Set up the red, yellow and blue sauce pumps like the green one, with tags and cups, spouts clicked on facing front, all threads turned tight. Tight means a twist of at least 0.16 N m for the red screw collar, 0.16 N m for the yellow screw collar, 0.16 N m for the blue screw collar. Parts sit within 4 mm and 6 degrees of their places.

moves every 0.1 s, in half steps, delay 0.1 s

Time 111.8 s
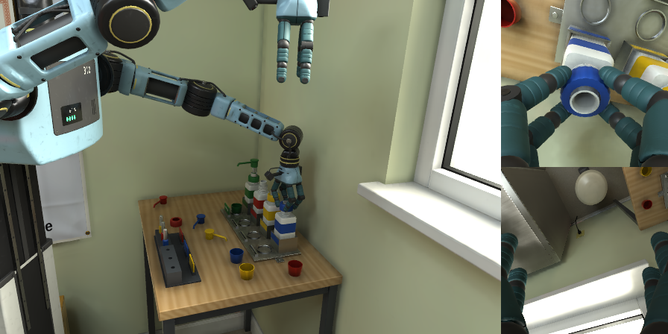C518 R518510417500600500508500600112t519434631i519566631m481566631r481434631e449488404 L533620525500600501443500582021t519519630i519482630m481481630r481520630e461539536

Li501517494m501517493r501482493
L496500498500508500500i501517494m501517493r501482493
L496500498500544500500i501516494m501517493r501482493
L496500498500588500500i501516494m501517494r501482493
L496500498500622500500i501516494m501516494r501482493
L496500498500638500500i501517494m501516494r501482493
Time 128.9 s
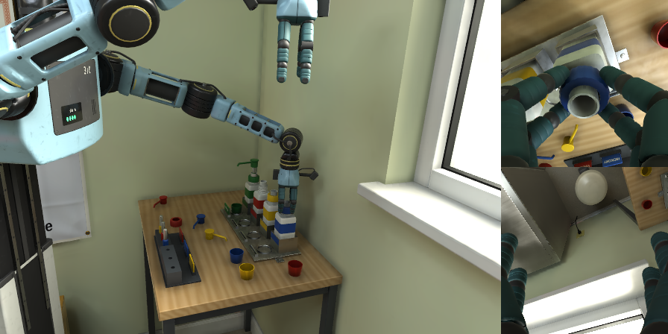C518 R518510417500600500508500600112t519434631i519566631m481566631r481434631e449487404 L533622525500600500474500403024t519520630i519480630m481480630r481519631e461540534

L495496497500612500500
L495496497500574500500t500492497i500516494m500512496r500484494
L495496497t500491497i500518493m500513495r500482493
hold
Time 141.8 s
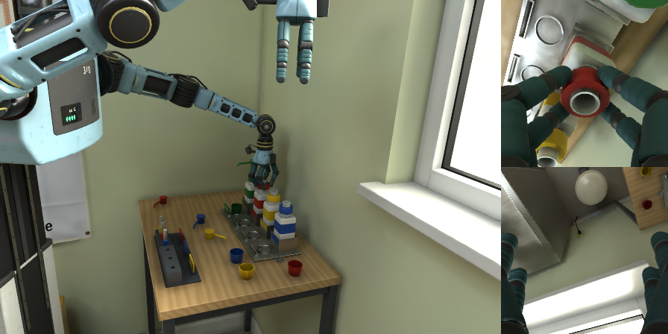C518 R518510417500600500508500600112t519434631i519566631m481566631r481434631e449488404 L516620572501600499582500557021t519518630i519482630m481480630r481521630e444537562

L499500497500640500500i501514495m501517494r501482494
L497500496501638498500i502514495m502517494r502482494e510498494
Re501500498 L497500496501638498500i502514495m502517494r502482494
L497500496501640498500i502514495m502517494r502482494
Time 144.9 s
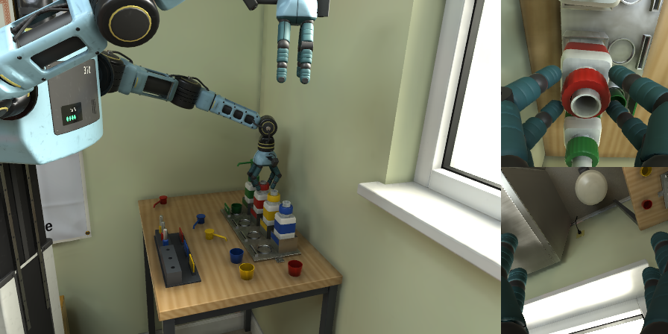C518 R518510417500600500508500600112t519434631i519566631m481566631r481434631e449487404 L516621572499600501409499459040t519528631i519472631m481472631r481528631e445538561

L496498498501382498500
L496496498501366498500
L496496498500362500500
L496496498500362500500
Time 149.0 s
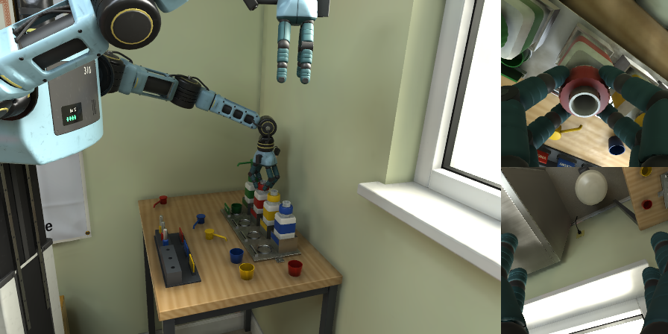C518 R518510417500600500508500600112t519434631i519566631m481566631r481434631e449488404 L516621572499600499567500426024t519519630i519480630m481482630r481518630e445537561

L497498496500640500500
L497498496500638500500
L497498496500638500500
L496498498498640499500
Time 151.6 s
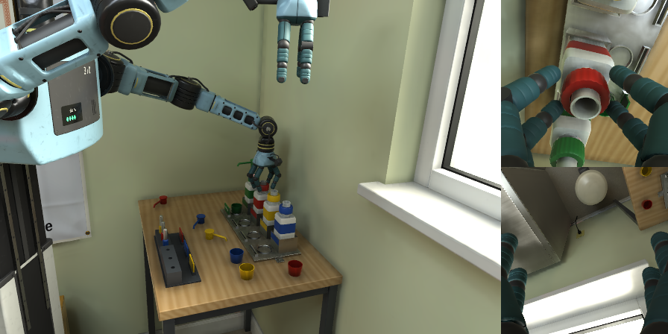C518 R518510417500600500508500600112t519434631i519566631m481566631r481434631e449488404 L516621572499600500426499433041t519529631i519472631m481472631r481529631e446538560

L496498498501362498500
L496496498500360500500e507496495
Re500498496 L496496498500360500500
L496496498500360500500
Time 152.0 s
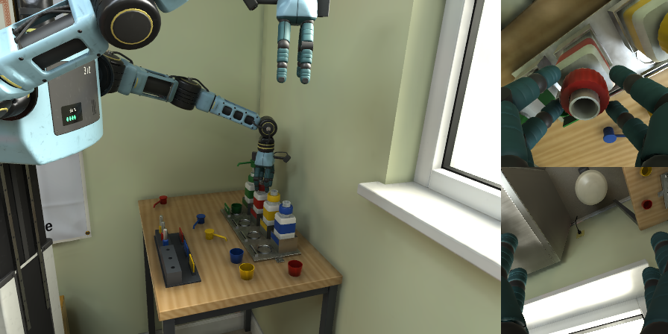C518 R518510417500600500508500600112t519434631i519566631m481566631r481434631e449489405 L516622572499600500494500400041t519529631i519472631m481472631r481529631e446538560

L496498498500362500500
L495498497500362500500
L495498497500362500500
L495498497500360500500
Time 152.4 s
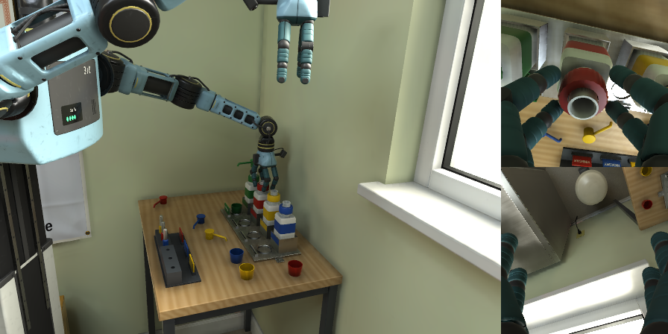C518 R518510417500600500508500600112t519434631i519566631m481566631r481434631e449487404 L516621572499600499567500425041t519529631i519472631m481472631r481529631e446537561

L496498498500360500500
L496496498500360500500
L497496496502362501500
L497496496502362501500
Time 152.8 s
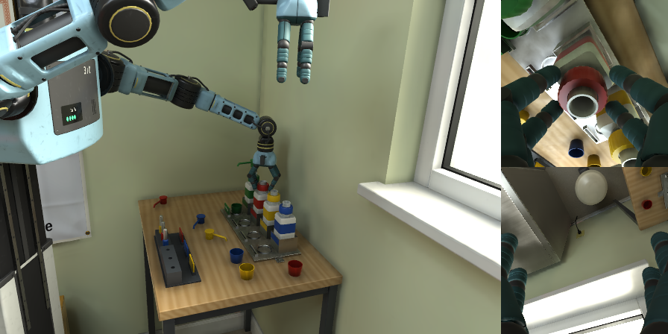C518 R518510417500600500508500600112t519434631i519566631m481566631r481434631e449487404 L516621572500600498600500495041t519529631i519472631m481472631r481529631e445537561

L497498496502362501500
L496498498501360498500
L496498498501360498500
L495498497500380500500
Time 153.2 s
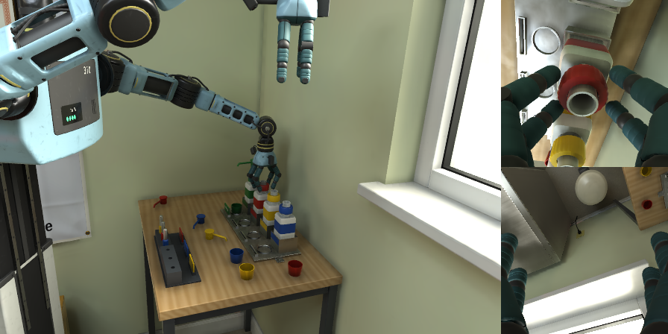C518 R518510417500600500508500600112t519434631i519566631m481566631r481434631e449487404 L516621572501600500574499567041t519529631i519472631m481472631r481529631e445537562

L495498497500422500500
L496496498500462500500
L497496496
Lt499496500i500504500m500505500r500496500
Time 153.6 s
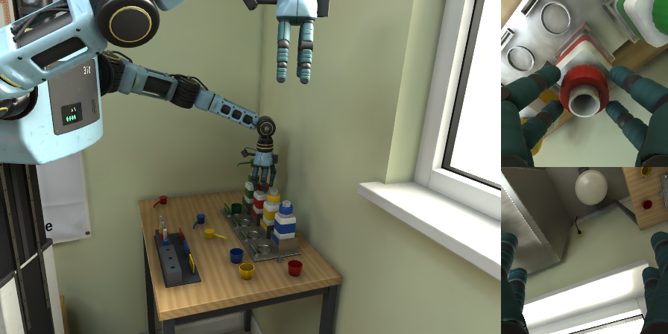C518 R518510417500600500508500600112t519434631i519566631m481566631r481434631e449487404 L516621572501600500539499592041t519529631i519472631m481472631r481529631e444537562

hold
L496498498t500496500i500504500m500505500r500496500
Lt500496500i500504500m500505500r500496500
Lt500496500i500504500r500496500
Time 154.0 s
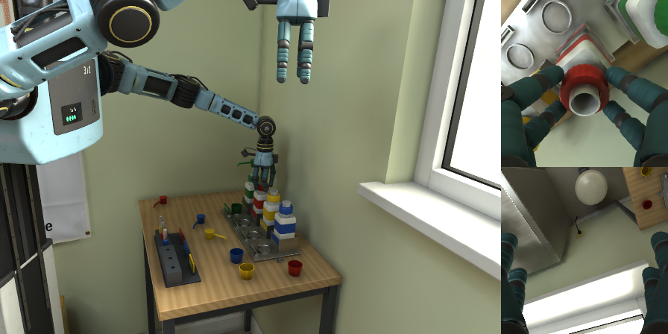C518 R518510417500600500508500600112t519434631i519566631m481566631r481434631e449487404 L516621572501600500538499592033t519525631i519475631m481477631r481525631e444537562

Lt500496500i500504500r500496500
Lt500497499i500505499m500506498r500495499
Lt500494498i500510497m500511496r500491497
L496498498500522500500t500494498i500511496m500511496r500491497
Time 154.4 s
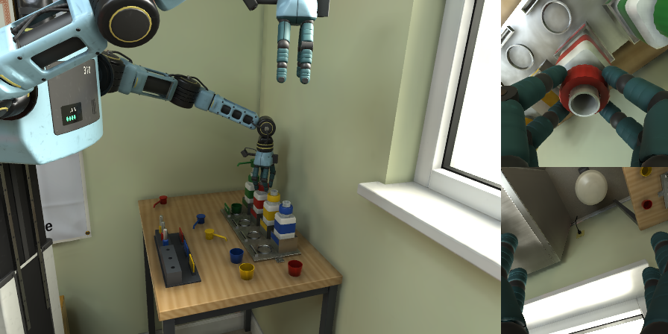C518 R518510417500600500508500600112t519434631i519566631m481566631r481434631e449487404 L516622572501600500538499592028t519522631i519478631m481480630r481521630e444537562

L496498498500564500500t500492498i500513496m500511496r500490497
L496496498500606500500i500512496m500510497
L497496496500634500500
L497496496500644500500t500491498i500514496m500511497r500490497
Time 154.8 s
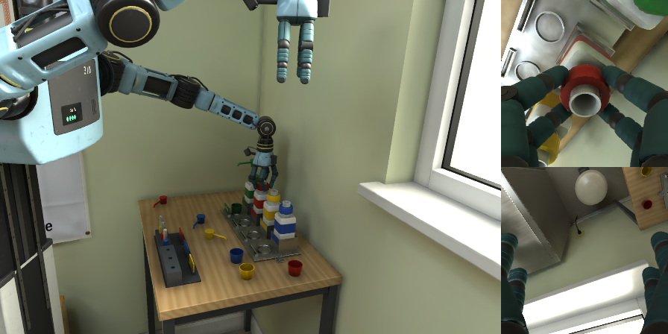C518 R518510417500600500508500600112t519434631i519566631m481566631r481434631e449487404 L516622572501600500576500565027t519522630i519479630m481482630r481519630e445538561

L497498496500646500500t500490497i500516495m500513496r500488496
L496498498500648500500t500489496i500518494m500515495r500486495
L496498498500648500500t499489496
L496498498500648500500
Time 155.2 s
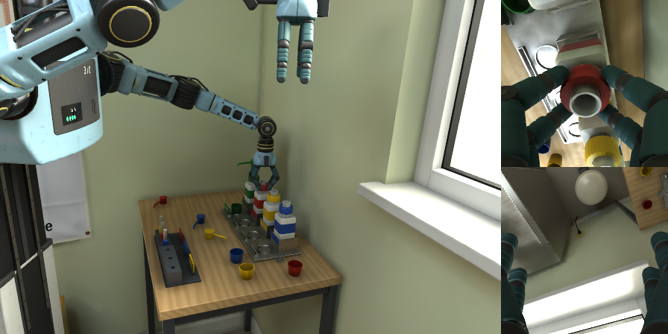C518 R518510417500600500508500600112t519434631i519566631m481566631r481434631e449487404 L516622572500600499599500488026t519521630i519479630m481483630r481518630e445538561

L496498498500646500500e508498493
Re502504501 L496498498500646500500
L496498498498646499500
L497498496498648499500
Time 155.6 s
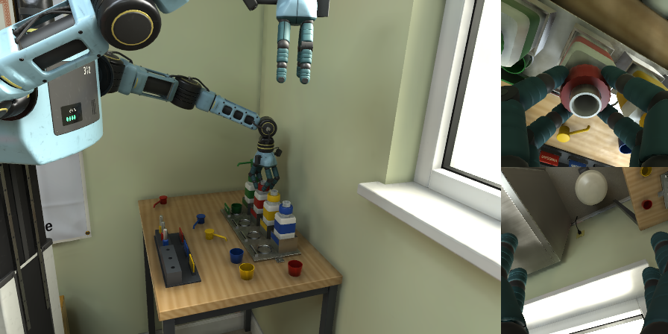C518 R518510417500600500508500600112t519434631i519566631m481566631r481434631e449488404 L516622572499600499558500419026t519521630i519479630m481483630r481518630e446538560

L497498496500648500500
L497498496501648498500
L497498496501648498500
L497498496498626499500
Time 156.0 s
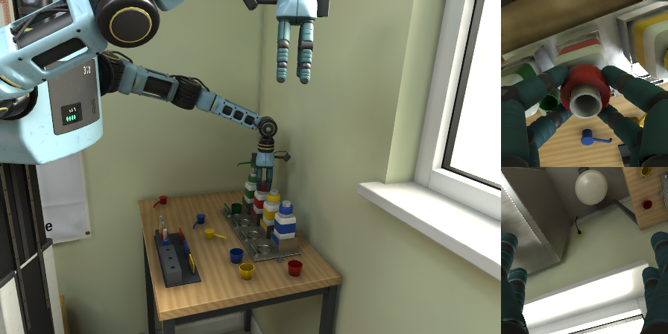C518 R518510417500600500508500600112t519434631i519566631m481566631r481434631e449487404 L516622572499600500479500402026t519521630i519479630m481483630r481518630e446538560

L497498496500582500500t499491497i500515495m500510496r500491497
L497498496500540500500t499490497i500517494m500512495r500489496
Li500518493m500513495r500488496
hold
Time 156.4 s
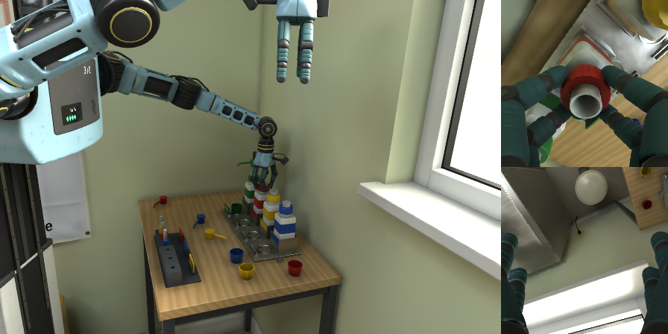C518 R518510417500600500508500600112t519434631i519566631m481566631r481434631e449487404 L516622572499600501446500416026t519521630i519479630m481483630r481518630e446538560

hold
Lt499492498i500515495m500510497r500490497
Lt500497499i500506498m500504499r500496499
Lt500501500i500499500m500499500r500501500
Lt500503500i500497500m500497500r500503500
Lt500505500i500495500m500495500r500505500
Lt499506500i500495500m500490500r500508500
Lt499506501m500490501r500509501
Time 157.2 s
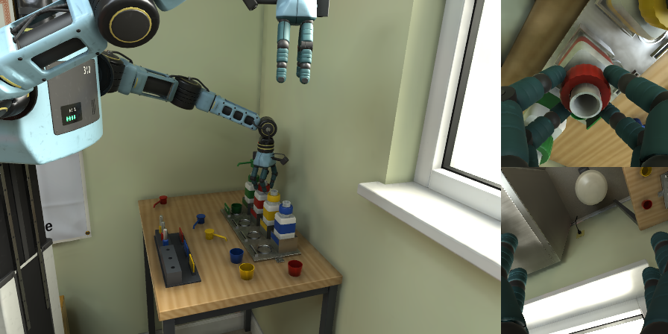C518 R518510417500600500508500600112t519434631i519566631m481566631r481434631e449488404 L516622571499600501446500416034t519525630i519475631m481479630r481522630e446538560

Lt499502501m500493501r500506501
L496494500m500497501r500503501
L496478498
L495458497t500495500i500504500m500505500r500496500
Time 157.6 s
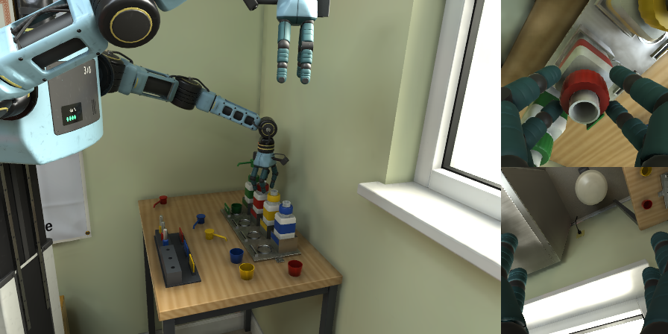C518 R518510417500600500508500600112t519434631i519566631m481566631r481434631e449487404 L516622572499600500446500416040t518529631i519472631m481471631r481528631e445538561

L479434489500496500500t500495500
L458420478500488500500t500495500m500505500r500495500
L425438458500482500500t500495500i500504500m500505500r500495500
L395472442500476500500i500504500m500504500r500495500
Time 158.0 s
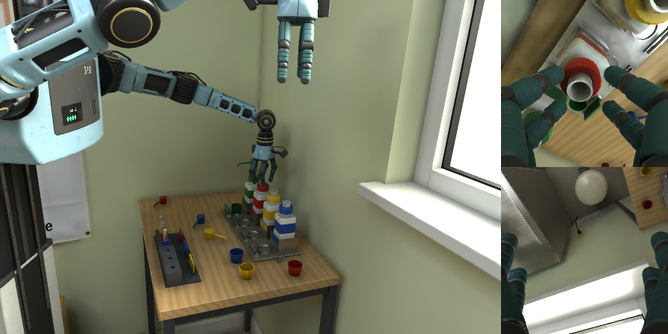C518 R518510417500600500508500600112t519434631i519566631m481566631r481434631e449487404 L513612570499600501448500414032t518523631i519476631m481476631r481524631e438531569

L373506431497472501500
L364524424497472501500t500496499i500504500m500505499r500496499
L362530423497472501500t500499500i500502500m500501500r500499500
L363532421499472502500
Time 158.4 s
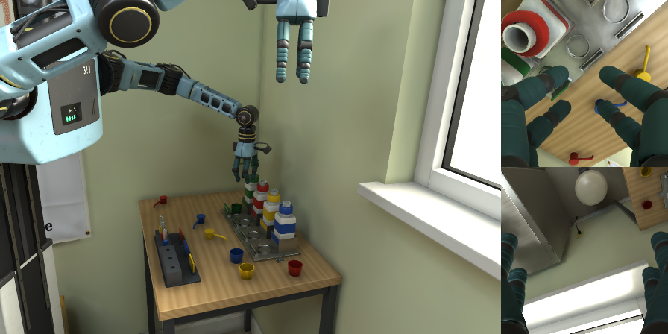C518 R518510417500600500508500600112t519434631i519566631m481566631r481434631e449488404 L494612559500600501461501408023t518519631i519480631m481480631r481520631e423528577

L363532421497470501500t500501500
L362532423497470501500t500501500
L360532422497470501500
L362530423499472502500
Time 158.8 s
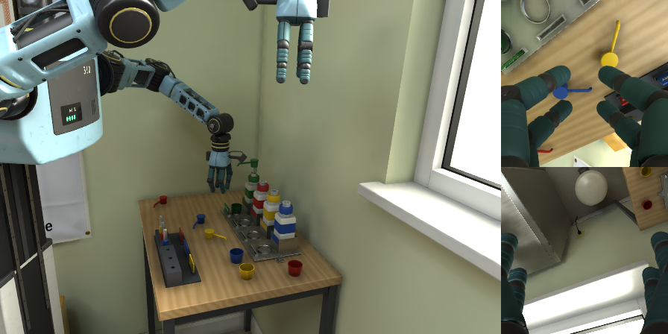C518 R518510417500600500508500600112t519434631i519566631m481566631r481434631e449488404 L472618547501600501477501403023t518520631i519480631m481480631r481520631e412526581

L362532423499472502500
L364530424499472502500
L364532424497472501500
L366530425497472501500
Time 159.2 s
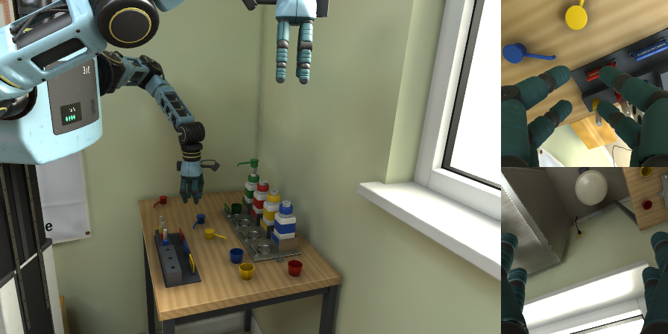C518 R518510417500600500508500600112t519434631i519566631m481566631r481434631e449488404 L450623535500600501493501400024t518520631i519480631m481480631r481520631e407525582

L381526433497474501500
L401520443499478502500
L436512462
L466506480
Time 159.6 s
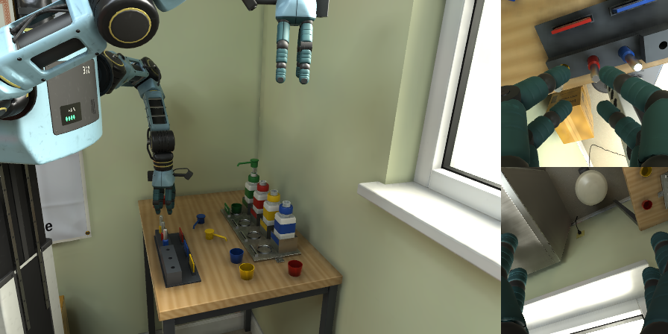C518 R518510417500600500508500600112t519434631i519566631m481566631r481434631e449488404 L431627525500600500507500400024t518520631i519480631m481480631r481520631e408528581

L487502491500498500500
hold
hold
L498498499
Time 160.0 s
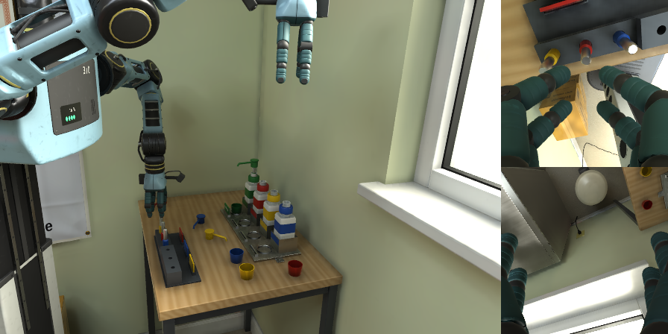C518 R518510417500600500508500600112t519434631i519566631m481566631r481434631e449488404 L429628523500600500508500400024t518520631i519480631m481480631r481520631e408528581

L498510499
L499532497
L499552497
L499558497e536534487
L498552499t500495500i500504500m500505500r500496500e533526488
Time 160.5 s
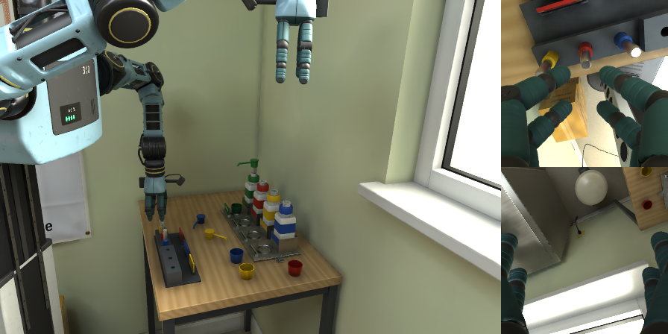C518 R518510417500600500508500600112t519434631i519566631m481566631r481434631e449488404 L429633523500600500508500400024t518520631i519480631m481480631r481520631e412532580

Re500500500 L498534499
Lt500495500m500505500r500496500
Lt500495500i500504500m500505500r500496500
L496500498r500496500
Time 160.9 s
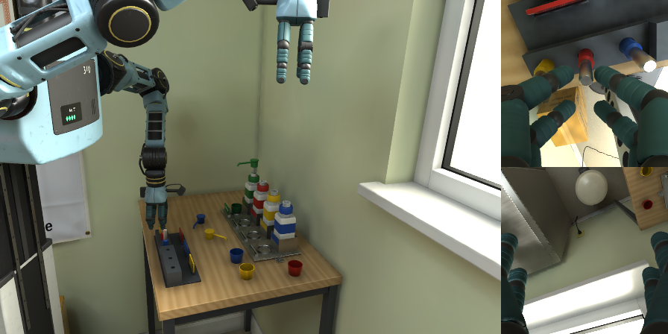C518 R518511417500600500508500600112t519434631i519566631m481566631r481434631e449487404 L429639523500600500508500400015t518515631i519484631m481485631r481516631e415534579

Li500504500r500496500
Lt500496498i500506498m500507497r500494498
Lt500486494i500520491m500521490r500480491
Lt500479488i500530482m500531481r500471482
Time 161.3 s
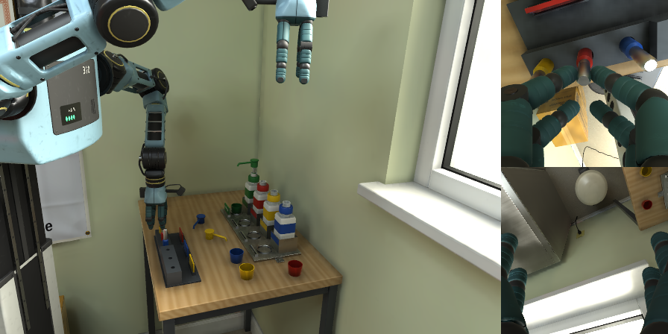C518 R518510417500600500508500600112t519434631i519566631m481566631r481434631e449488404 L429639523500600500508500400008t518512631i519487630m481490630r481511630e415534579

Lt500482490i500527485m500523486r500477486
L498484499t500485493i500524488m500518490r500482490
L498456499t500487494i500522489m500515491r500484491
L510428503500494500500i500521490m500515492r500485492
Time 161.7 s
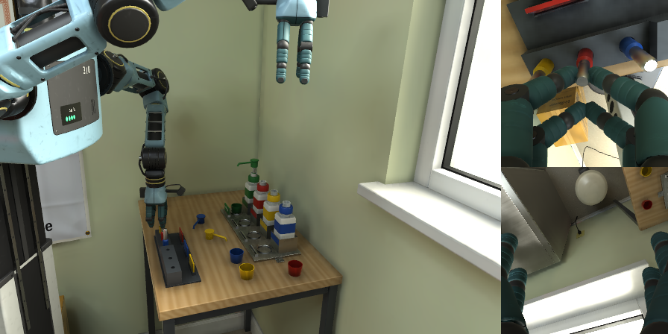C518 R518510417500600500508500600112t519434631i519566631m481566631r481434631e449488404 L429638523500600500508500400006t518510630i519488630m481496628r481506628e414533580

L531412514500482500500t500488495m500514493r500486493
L561412530500470500500i500519491m500513493r500487493
L593422547500458500500t500489496m500512494r500488494
L616432559500450500500t500490496i500517493m500511495r500489495
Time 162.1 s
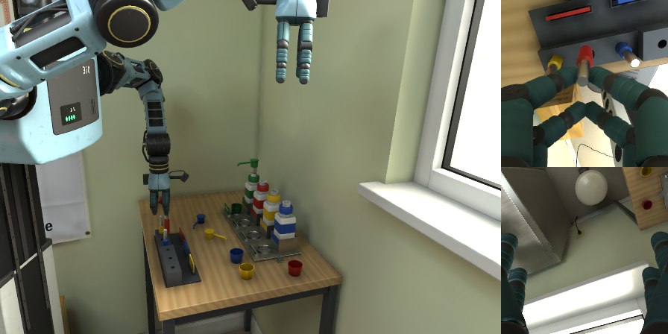C518 R517510417500600500508500600112t519434631i519566631m481566631r481434631e449488404 L435625526500600500518500402006t518510630i519488630m481496628r481507628e406525582

L628438565500444500500t500491496i500515493m500509495r500491495
L630442566500444500500t500492497i500513495m500507497r500493497
L630442566501444498500t500493498i500511496m500505498r500495498
L631442564501444498500t500494498i500510496m500504498r500496498
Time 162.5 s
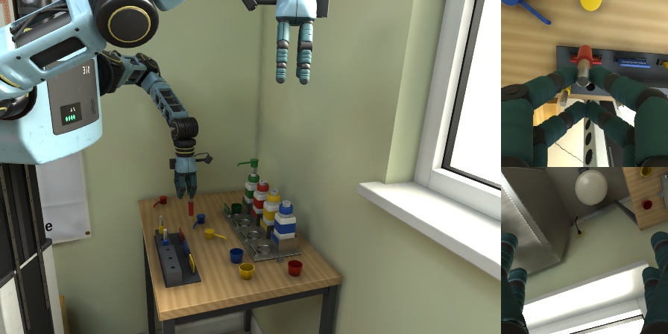C518 R518511417500600500508500600112t519434631i519566631m481566631r481434631e449488404 L456615537499600500547500412007t518510630i519488630m481495628r481507629e407523582

L631442564501444498500t500495499i500508497m500503499r500497499
L631442564501444498500t500497499i500506498m500501500r500499500
L630442566501444498500i500505498m500499500r500501500
L630442566501444498500t500498499i500503499m500498501r500501501
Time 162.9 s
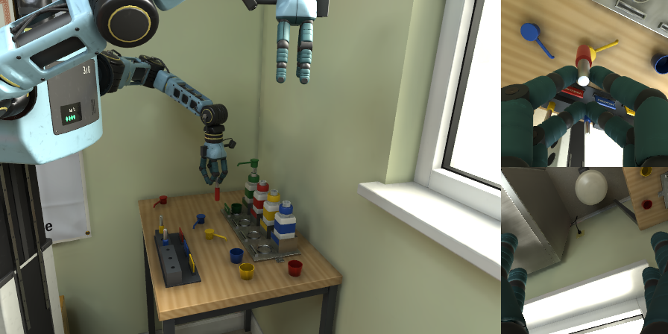C518 R518510417500600500508500600112t519434631i519566631m481566631r481434631e449487404 L478606548499600500572500431008t518511631i519487631m481495629r481508629e415525580

L628442565501444498500m500497501r500502501e579506474
Re502502501 L628442565501444498500t500499500i500502500r500502501
L630442566503444499500i500502499
L618456560503448499500i500502499m500498500r500502500
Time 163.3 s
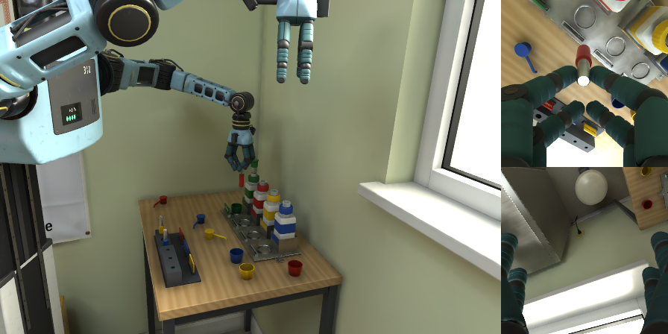C518 R518510417500600500508500600112t519434631i519566631m481566631r481434631e449487403 L499597559499600498591500457009t518512631i519486631m481492630r481510630e428526575

L593484547504456497500i500502499
L560508532504468497500t500499499
L529514518r500501500
L510508507
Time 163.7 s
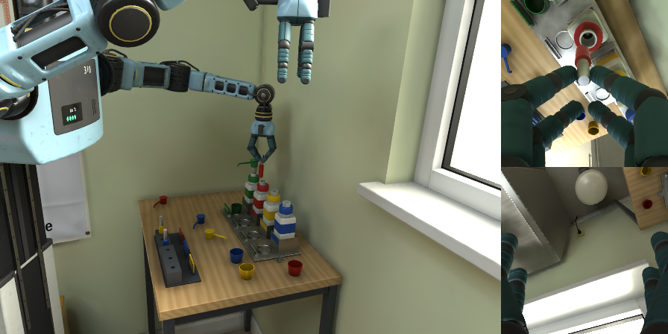C518 R518510417500600500508500600112t519434631i519566631m481566631r481434631e449487403 L515594567500600499598500480009t518512631i519486631m481491630r481512630e439527569

Lt500496499i500506498m500504499r500496499
Lt500492497i500511495m500509496r500491496
Lt500489496i500517493m500514494r500485494
L497500496t500492497i500512495m500508497r500492497
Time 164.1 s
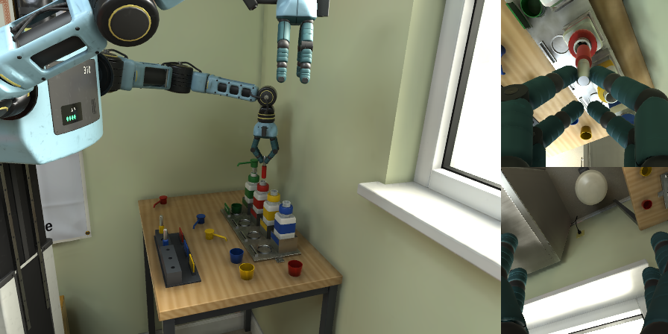C518 R518510417500600500508500600112t519434631i519566631m481566631r481434631e449487403 L515595567500600500598500482007t518511631i519487630m481495628r481508629e439527569

L495510497t500494498i500509497m500504499r500496499
L492522498498500499500t500496499i500507498m500501500r500499500
L491530500t500497499i500505498m500499500r500501500
L494532499t500498499i500504498m500498500r500501500
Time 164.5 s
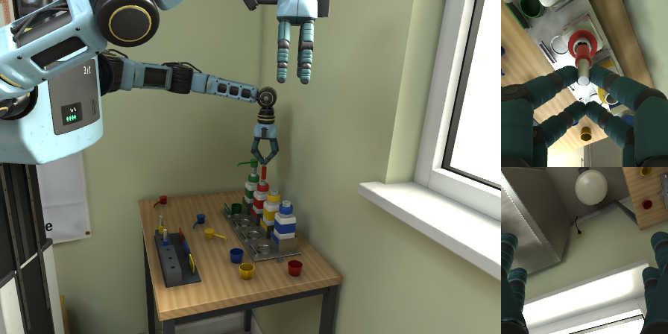C518 R518510417500600500508500600112t519434631i519566631m481566631r481434631e449487403 L515597567500600499598500482008t518511631i519487631m481494629r481508629e439528569

L496542498t500498499i500503499r500502500
L497556496t500499499i500502499m500498501r500502501
L499558497
L498548499t500497499i500505498m500501500r500499500
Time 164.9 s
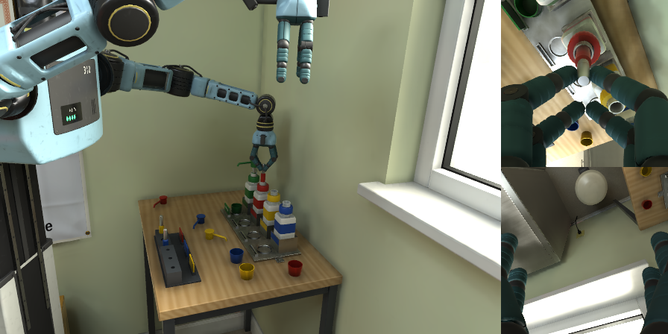C518 R518510417500600500508500600112t519434631i519566631m481566631r481434631e449487403 L515605567500600499598499482009t518511631i519486631m481492629r481510630e440531567

L498528499t500494498i500509497m500505498r500495498
Lt500493498i500511496m500507497r500492497
L496502498r500494497
Lt500495498i500508497m500503499r500497499
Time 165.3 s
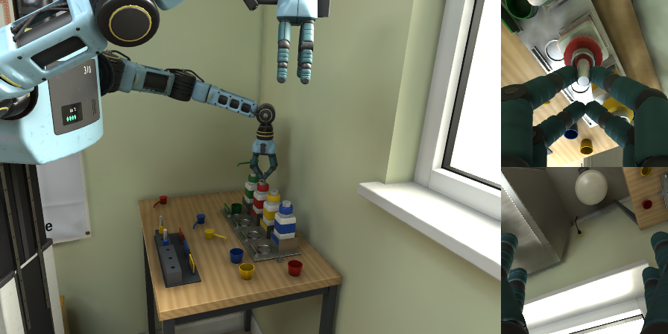C518 R518510417500600500508500600112t519434631i519566631m481566631r481434631e449487403 L515610567500600499598499482007t518511631i519487630m481494629r481507629e441533566

Lt500497499i500506498m500501500r500499500
Li500504499m500499500r500501500
Lt500498499i500502499
Lt500499500i500501500m500501500r500499500
Lt500502500i500498500m500499500r500501500
Lt500504500i500497500m500497500r500503500
Lt500507500i500494500m500492500r500506500
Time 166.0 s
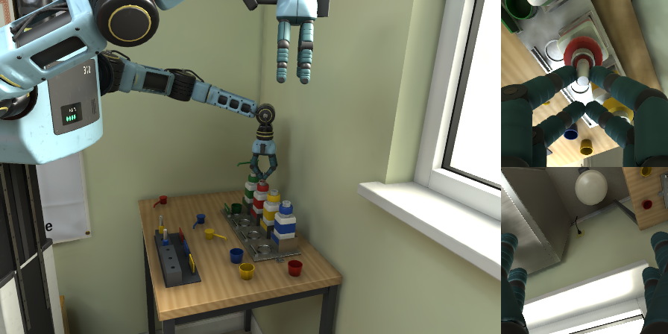C518 R518510417500600500508500600112t519434631i519566631m481566631r481434631e449487403 L515610567501600499598499482010t518512631i519485631m481493629r481509630e441533566

Lt500506500i500494500m500491501r500507501
Li500498500m500492501r500507501
Lm500494501r500505501
L496484498
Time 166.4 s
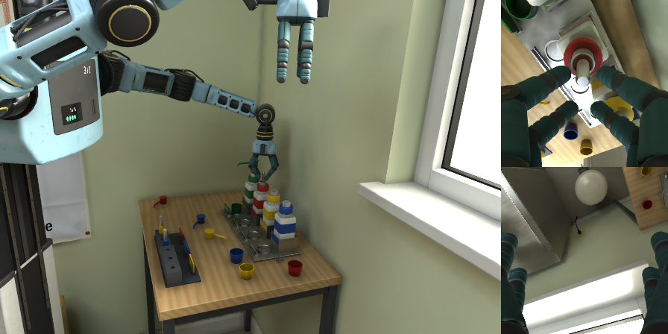C518 R518510417500600500508500600112t519434631i519566631m481566631r481434631e449487403 L515610567501600499598499482022t518518631i519481631m481485630r481516630e441533566

L496460498m500498501r500502501
L484446483t500502500i500499500m500497501r500503501
L453456448
L422476412t500501500r500502500
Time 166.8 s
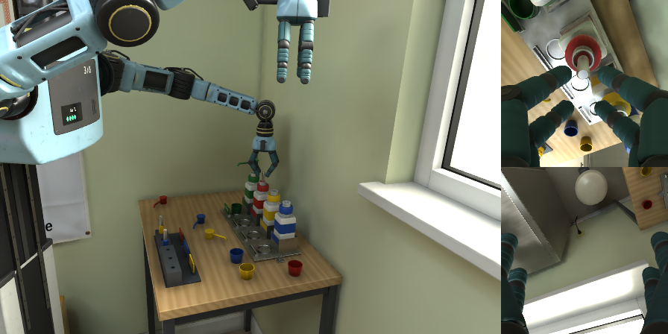C518 R518510417500600500508500600112t519434631i519566631m481566631r481434631e449487403 L514604566501600499598499482022t518519631i519481631m481481631r481519631e438530569

L399492386
L387502375
L380508371
L375516376
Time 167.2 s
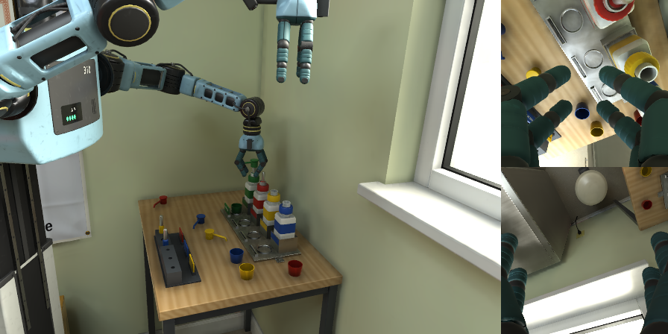C518 R518510417500600500508500600112t519434631i519566631m481566631r481434631e449487403 L499603549502600500598498482024t518520631i519480631m481480631r481520631e427528576

L373524381
L368534390
L364544397500500504500
L361554404e494510503
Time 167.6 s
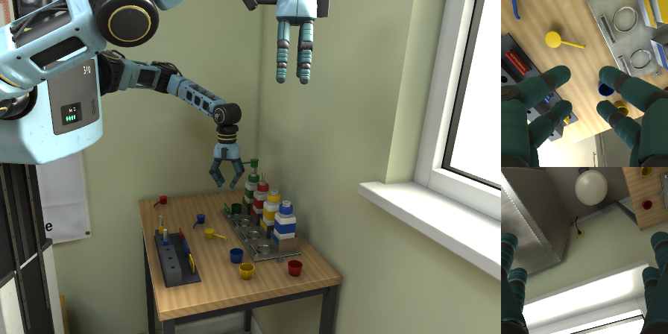C518 R518510417500600500508500600112t519434631i519566631m481566631r481434631e449487403 L479607531502600500598498482024t518520631i519480631m481480631r481520631e422528578

L359562412
L358566421
L358570426
L366568432
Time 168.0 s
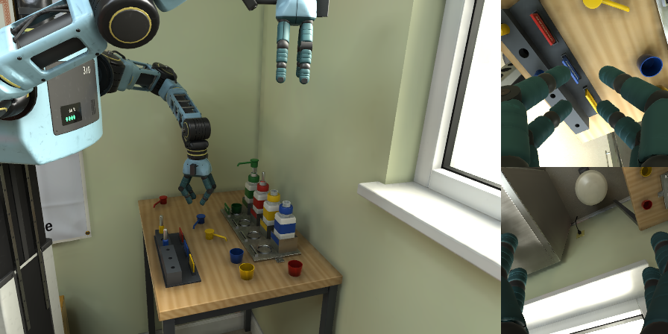C518 R518510417500600500508500600112t519434631i519566631m481566631r481434631e449488404 L457617517500600501598500482024t518520631i519480631m481480631r481520631e422532577

L382560440
L409544454
L445526471
hold
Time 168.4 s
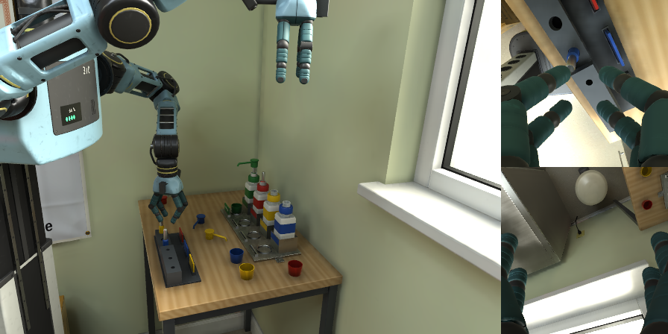C518 R518510417500600500508500600112t519434631i519566631m481566631r481434631e449488404 L439627508500600500598500482024t518520631i519480631m481480631r481520631e424539575

hold
hold
hold
L498522499
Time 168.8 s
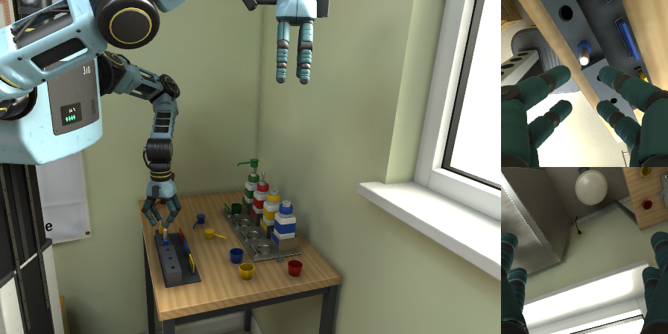C518 R518510417500600500508500600112t519434631i519566631m481566631r481434631e449488404 L437628507500600500598500482024t518520631i519480631m481480631r481520631e425540574

L496544498
L496560498e518526482
Re499498497 L499558497t500495500i500504500m500505500r500495500e518524482
L498542499e514516487
